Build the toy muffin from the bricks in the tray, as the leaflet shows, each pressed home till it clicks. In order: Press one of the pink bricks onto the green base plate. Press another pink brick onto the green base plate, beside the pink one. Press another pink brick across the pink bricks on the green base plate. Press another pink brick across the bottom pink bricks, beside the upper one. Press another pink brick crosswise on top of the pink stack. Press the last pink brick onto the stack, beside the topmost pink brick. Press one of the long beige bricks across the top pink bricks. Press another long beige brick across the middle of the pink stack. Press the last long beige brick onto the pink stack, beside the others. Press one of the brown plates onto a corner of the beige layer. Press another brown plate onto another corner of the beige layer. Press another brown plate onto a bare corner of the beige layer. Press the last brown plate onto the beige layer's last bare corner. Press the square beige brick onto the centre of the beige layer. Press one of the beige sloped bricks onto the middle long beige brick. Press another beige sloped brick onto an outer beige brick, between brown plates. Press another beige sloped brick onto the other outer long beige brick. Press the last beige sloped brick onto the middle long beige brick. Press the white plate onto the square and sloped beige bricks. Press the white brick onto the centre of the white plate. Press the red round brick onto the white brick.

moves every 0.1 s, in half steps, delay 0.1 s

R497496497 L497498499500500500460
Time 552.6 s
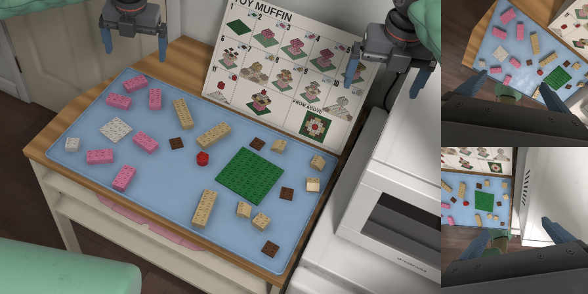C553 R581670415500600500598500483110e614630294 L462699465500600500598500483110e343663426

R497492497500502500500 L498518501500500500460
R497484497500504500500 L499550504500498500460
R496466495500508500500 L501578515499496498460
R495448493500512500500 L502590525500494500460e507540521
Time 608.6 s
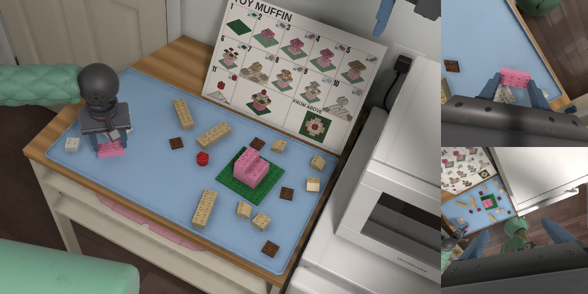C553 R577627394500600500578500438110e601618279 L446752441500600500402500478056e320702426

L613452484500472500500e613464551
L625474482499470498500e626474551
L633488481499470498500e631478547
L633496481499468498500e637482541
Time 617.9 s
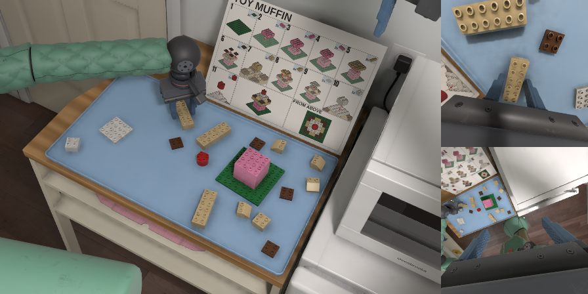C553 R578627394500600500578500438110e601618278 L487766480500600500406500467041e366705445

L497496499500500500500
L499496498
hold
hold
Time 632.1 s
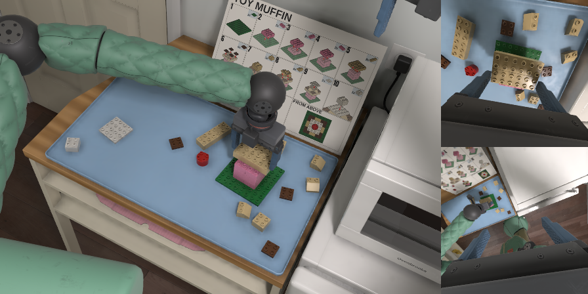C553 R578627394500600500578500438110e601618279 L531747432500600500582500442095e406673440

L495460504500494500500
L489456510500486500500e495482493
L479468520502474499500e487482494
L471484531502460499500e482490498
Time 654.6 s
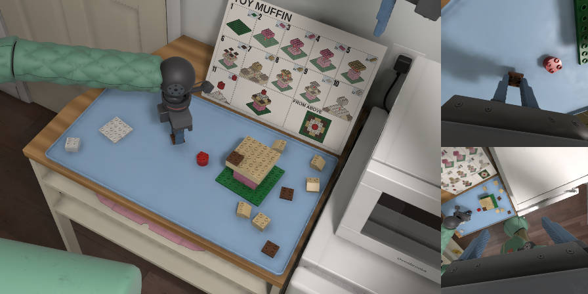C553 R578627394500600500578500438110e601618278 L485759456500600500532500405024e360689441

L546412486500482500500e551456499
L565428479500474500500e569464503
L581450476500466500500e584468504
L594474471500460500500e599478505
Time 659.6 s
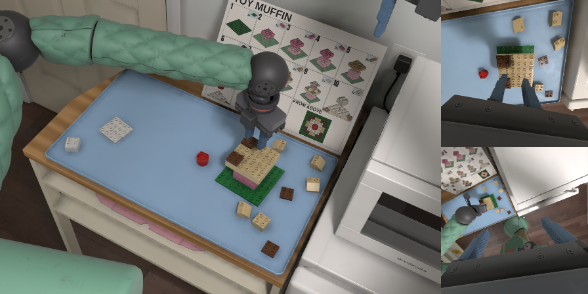C553 R578627394500600500578500438110e601618279 L531734431500600500560500420031e405670438

L520538370500590500500e556542508
L518554371500590500500e560548507
L519566373498588501500e566554507
L515570391498576501500e565558505
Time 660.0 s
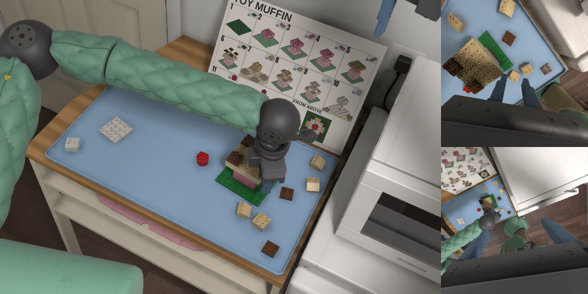C553 R578627394500600500578500438110e601618279 L536743405500600501501501400031e415676439

L513568411500562500500e558554503
L508558433499546498500e545546501
L506544451499534498500
L501528474500518500500
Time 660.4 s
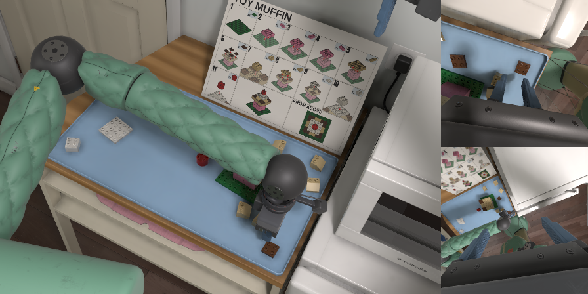C553 R578627394500600500578500438110e601617279 L539759385500600500452500412031e428687440

L499516485500508500500
L498504494
hold
hold
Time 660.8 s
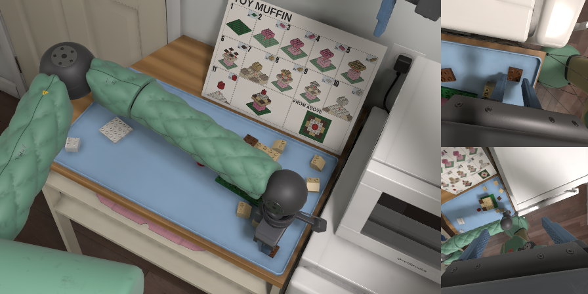C553 R578627394500600500578500438110e601617279 L540762382500600500447500415031e429689440

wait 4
L501504497500502500500
L503512497
L503514497
L499512498
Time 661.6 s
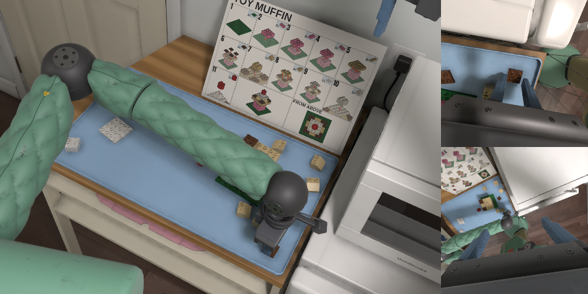C553 R578627394500600500578500438110e601618279 L540764382500600500446500416031e430690440

L497508499
L497504499
hold
hold
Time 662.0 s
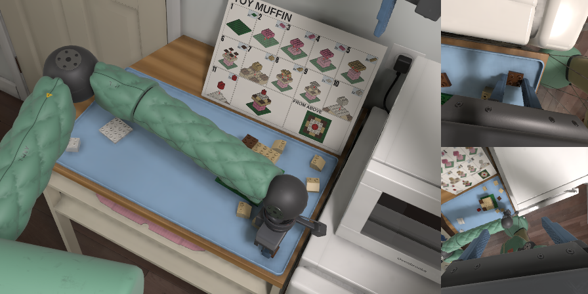C553 R578627394500600500578500438110e601617279 L541766382500600500446500416031e431691440

L499498498500500500481
hold
hold
L497496499
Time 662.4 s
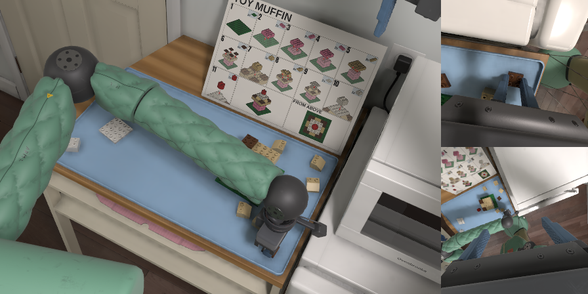C553 R578627394500600500578500438110e601618279 L541766382500600500446500416024e431691440

hold
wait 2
L497486499
L498472501
L496450508
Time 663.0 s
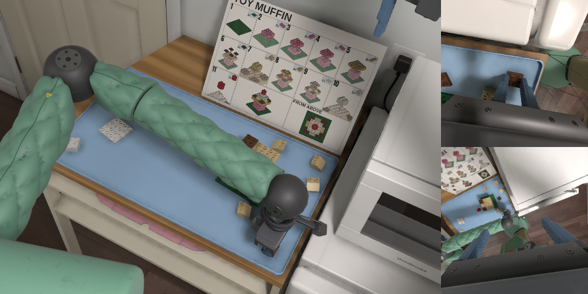C553 R578627394500600500578500438110e601618279 L541765382500600500446500416024e431691440

L495430517500502500500e484470497
L491416535e470466500
L487412553500502500500e465472502
L482426576500502500500e455480505
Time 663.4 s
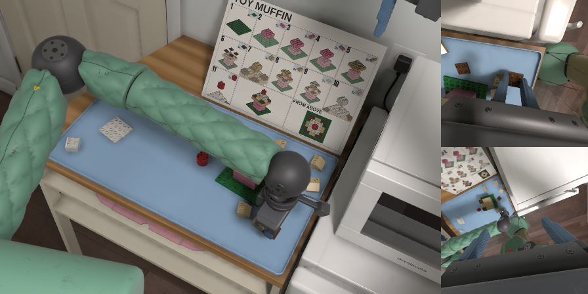C553 R578627394500600500578500438110e601618279 L539747389500600500445500416024e424683440

L481448591500502500500
L480470600500504500500
L481488596
L482500581502502499500e472518510
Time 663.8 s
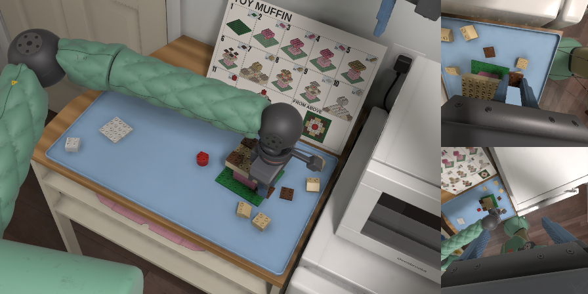C553 R578627394500600500578500438110e601618279 L536740408500600499443499418024e415682441

L484504563502502499500e479514507
L489506542e491514505
L493506524e497512503
L496504512
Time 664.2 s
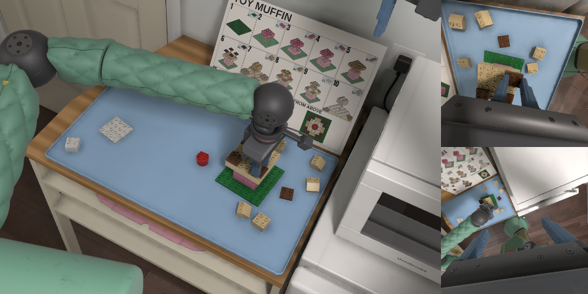C553 R578627394500600500578500438110e601618279 L533742420500600500442500418024e409684443

hold
hold
hold
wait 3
L497502497
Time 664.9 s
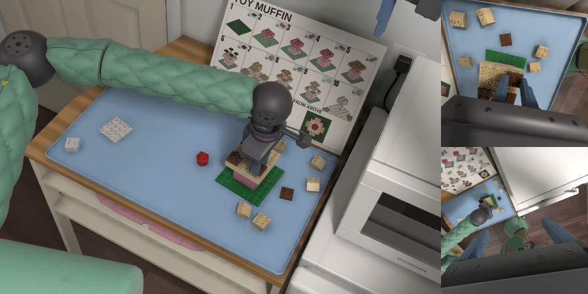C553 R578627394500600500578500438110e601618279 L533743421500600500442500418024e409685443

L497506497
L497506497
L499506496
L499508498
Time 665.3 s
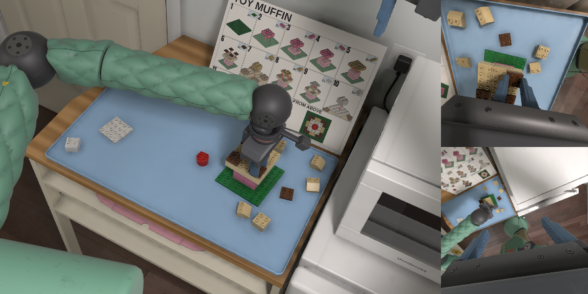C553 R578627394500600500578500438110e601618279 L533744421500600500442500418024e409685443

L497510499
L497514499
L497518499
L497514499
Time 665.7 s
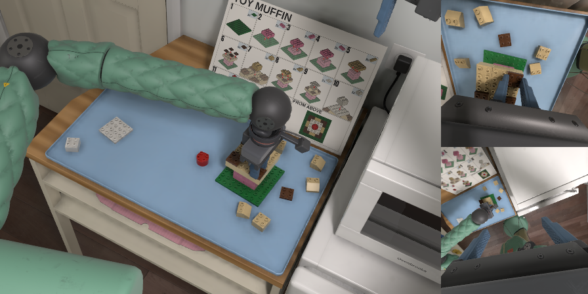C553 R577627394500600500578500438110e601618279 L533746421500600500442500418024e409687443

hold
L497506499
L497498499
hold
